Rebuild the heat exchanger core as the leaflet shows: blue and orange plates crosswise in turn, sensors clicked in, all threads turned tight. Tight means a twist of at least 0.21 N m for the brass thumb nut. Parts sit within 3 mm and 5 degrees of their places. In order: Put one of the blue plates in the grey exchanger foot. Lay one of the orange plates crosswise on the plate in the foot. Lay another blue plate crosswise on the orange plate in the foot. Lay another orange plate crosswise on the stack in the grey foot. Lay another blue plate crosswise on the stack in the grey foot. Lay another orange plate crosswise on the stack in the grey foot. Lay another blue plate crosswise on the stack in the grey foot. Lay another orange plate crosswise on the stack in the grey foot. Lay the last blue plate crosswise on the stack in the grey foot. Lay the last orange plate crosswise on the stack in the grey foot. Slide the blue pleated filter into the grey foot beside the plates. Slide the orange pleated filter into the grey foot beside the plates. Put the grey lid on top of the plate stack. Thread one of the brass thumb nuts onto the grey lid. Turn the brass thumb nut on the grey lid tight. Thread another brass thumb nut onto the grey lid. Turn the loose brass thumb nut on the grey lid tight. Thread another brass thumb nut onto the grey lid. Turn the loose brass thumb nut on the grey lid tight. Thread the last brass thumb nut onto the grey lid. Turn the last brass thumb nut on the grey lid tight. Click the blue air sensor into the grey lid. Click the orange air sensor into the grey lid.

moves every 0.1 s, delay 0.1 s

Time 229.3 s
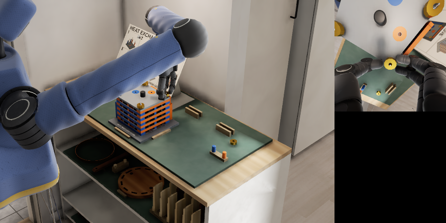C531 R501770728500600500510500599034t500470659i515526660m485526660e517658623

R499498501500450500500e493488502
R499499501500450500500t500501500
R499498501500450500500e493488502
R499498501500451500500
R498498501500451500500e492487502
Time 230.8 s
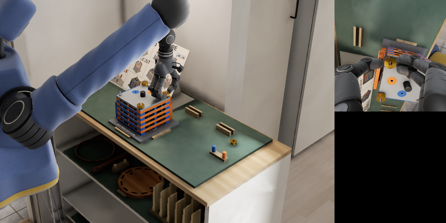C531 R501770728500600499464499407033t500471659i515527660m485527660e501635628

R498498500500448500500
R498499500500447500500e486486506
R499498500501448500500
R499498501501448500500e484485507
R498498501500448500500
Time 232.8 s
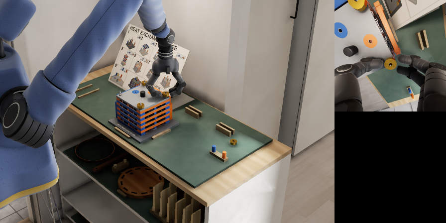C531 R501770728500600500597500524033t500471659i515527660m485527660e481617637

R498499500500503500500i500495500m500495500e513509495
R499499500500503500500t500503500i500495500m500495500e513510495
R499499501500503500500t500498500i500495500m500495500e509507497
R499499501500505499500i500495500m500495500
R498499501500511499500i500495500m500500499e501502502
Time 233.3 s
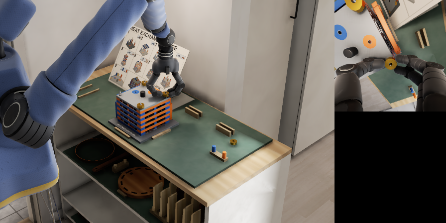C531 R501770728500600500598500518022t500475659i515519660m485520661e485620635

R498499500500519500500t500504499i500499499m500499499e502502501
R498499500500533500500t500507498i500497498m500496498
R498499500500546500500t500509496i500496497m500493497
R498499500500552500500t500507497i500495497e519517492
R498499500500552500500t500507497i500493497m500492497
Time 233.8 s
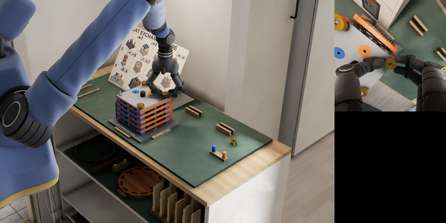C531 R501770728500600500589500455019t500477658i515518660m485519660e490624632

R498499501500552500500
R498499501500552500500m500493498e518516495
R498499501500551500500
R498499501500551499500
R498499501500551499500
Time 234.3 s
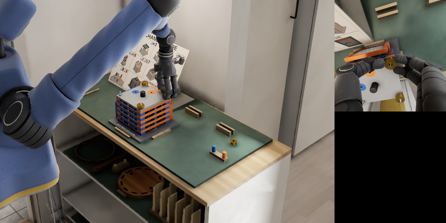C531 R501770728500600500516500401019t500477659i515517660m485518660e499632628

R498499501500551500500e514517497
R497499501500551500500
R497499501500551500500
R498499501500551500500e513518498
R498499501500551500500
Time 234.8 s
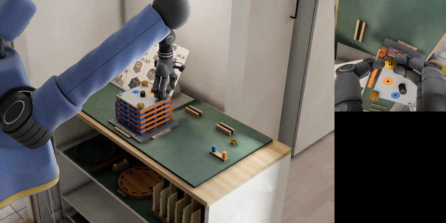C531 R501770728500600500431500428019t500477659i515517660m485518660e506641625

R498499501500552499500
R498499501500551500500e511516500
R498499501500551500500
R498499501499551500500
R498499502499551500500e509516501
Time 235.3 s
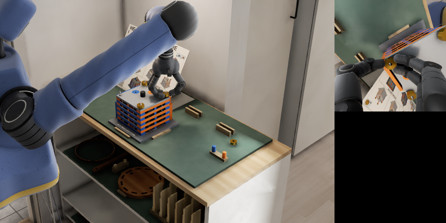C531 R501770728500600500401500513019t500476659i515517660m485518660e512649624

R498499502500551500500
R498499501500551499500
R499499501500551500500e508515500
R499499501500551500500t500508496i500495498m500494497
R499499501500551500500
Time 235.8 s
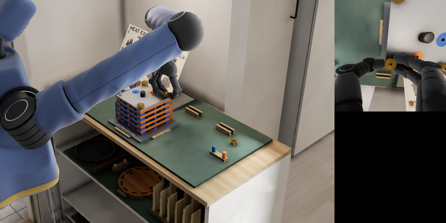C531 R501770728500600500443500582019t500476659i515517660m485518660e516656623

R499499501500551500500e507515501
R499499501500550500500
R498499501500549500500e506512501
R499499500500549500500
R499499500500550500500
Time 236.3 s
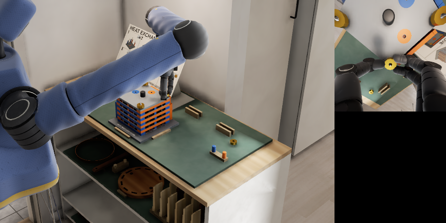C531 R501770728500600500531500595019t500476659i515517660m485518660e520662623

R499499500500546500500e504511501
R499499500500529500500
R498499500500511500500
hold
hold
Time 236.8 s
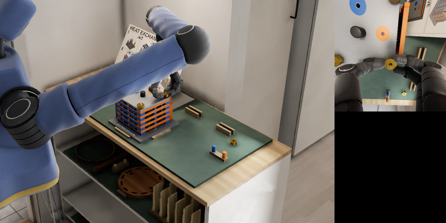C531 R501770728500600501575500566018t500477658i515517660m485518660e521665622

R499499500499498500500t500506498i500496499m500495498e498497502
R499499500499495500500t500502499i500499499m500498499e496492502
R499498500500488499500t500499500i500501500m500501500
R499498500500479500500t500498500i500502500m500502500
R499498500500467500500t500497500i500503500m500503500e497493500
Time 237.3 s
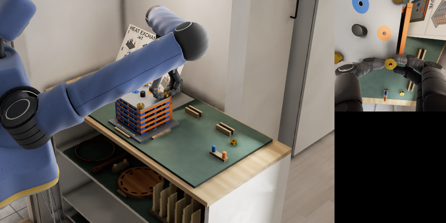C531 R501770728500600500562500578022t500475659i515519661m485519660e519662623

R499498501500457500500t500496500i500504500m500504500
R498497501500452500500t500495500i500508500m500508500e494488500
R498498501500450500500t500498500m500506500
R498498501500449500500e494488501
R499499500500449500500t500501500i500501500
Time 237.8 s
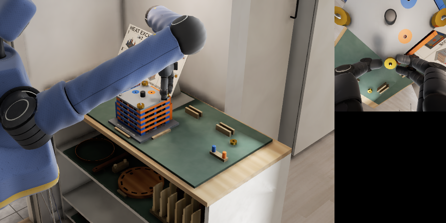C531 R501770728500600500491500600034t500470659i515527661m485526660e516655623

R499499501500449500500e493488502
R499499501500449500500
R499498501500449500500e491486503
R499498500500449500500
R499498500500449499500
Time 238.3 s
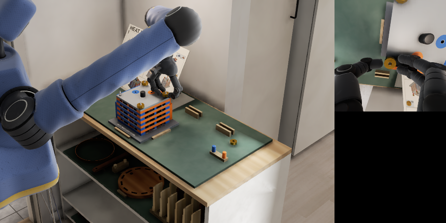C531 R501770728500600500410500544034t500471659i515527661m485527660e511648624

R498499501500449500500e491487504
R498499501500449500500
R498498501500449500500
R499498500500449500500e489487504
R499498500500449500500
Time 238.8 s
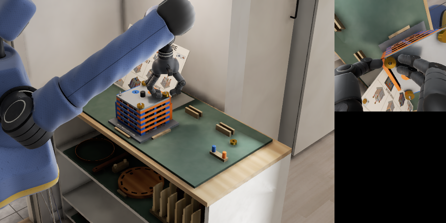C531 R501770728500600500411500454034t500471659i515527661m485527660e506640626

R498499500500449500500
R498499501500449499500e488486506
R498499501500449499500
R498498501500449500500e486484506
R498499500500449500500
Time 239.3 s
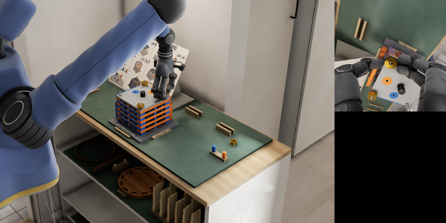C531 R500770728500600500475500403033t500471659i515527661m485527660e498632629

R499498500500449500500
R499498500500449500500e486487506
R499498500500449500500
R498498500500449500500e483487508
R498498500500447500500
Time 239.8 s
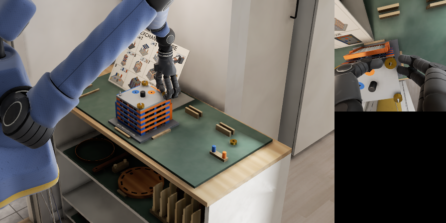C531 R500770728500600500563500422033t500471659i515527661m485527660e489624632

R498499500500447500500
R499499500500447500500e483488510
R499500500500446500500
R499499501500446500500
R499500500500457500500e486492511
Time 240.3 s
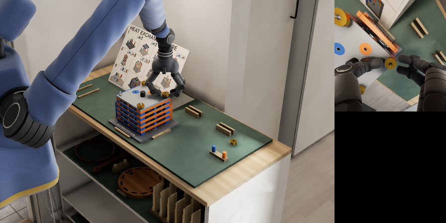C531 R500770728500600500600500509033t500471659i515527661m485527660e479617638

R499499500500477500500
hold
hold
R499499501500502500500t500504500i500496500m500496500
R499499501500502500500t500506500i500494500m500495500
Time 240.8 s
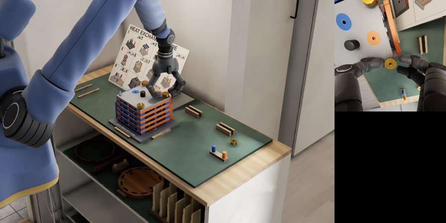C531 R501770728500600500593500537032t500472659i515526661m485526660e477615639

R498499501500503500500t500505500m500495500
R498499500500503500500t500499500i500494500m500495500
R499499500500503500500i500494500m500495500e507505498
R499499501500505500500i500494500m500495500e513509495
R499499501500511500500t500500499i500499499m500499499e519513492
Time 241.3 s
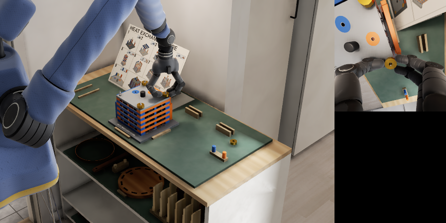C531 R501770728500600500595500531023t500474659i515518661m485520661e480617638

R498499500500519499500t500504498i500498498m500498498e522515490
R497500500500533499500t500506497i500497497m500496497e539530483
R498499500500546500500t500507497i500495497m500495497e546538480
R499500499500552501500i500494497m500493497
R498499500500551500500t500506499i500493498m500493498
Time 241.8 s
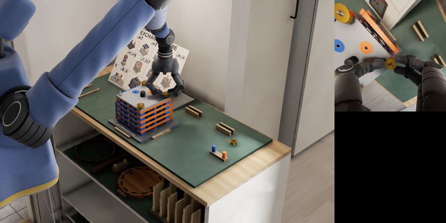C531 R501770728500600501597500477019t500477657i515517660m485519659e496629629

R497498500499551499500i500494498
R497499500500551500500
R498500500500551500500e515518497
R498500500500551500500
R497500500500552500500
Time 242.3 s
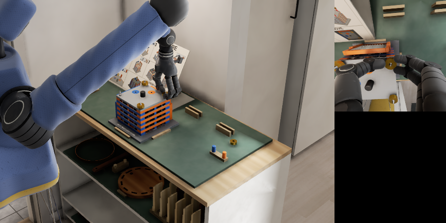C531 R501770728500600501541501409018t500477658i515517660m485519660e504638626

R497500500500551500500e512517499
R497500501499551500500
R497500501499551500500
R497500501500551500500e511517500
R497500501500548499500
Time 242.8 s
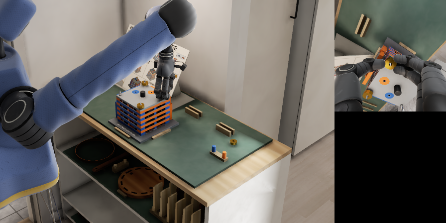C531 R501770728500600501451500413018t500477658i515517660m485518660e510646624

R497499502499546499500e503507503
R498500502499546500500e503507502
R498500502500548500500
R498500502500551500500e509515500
R498500502500551500500
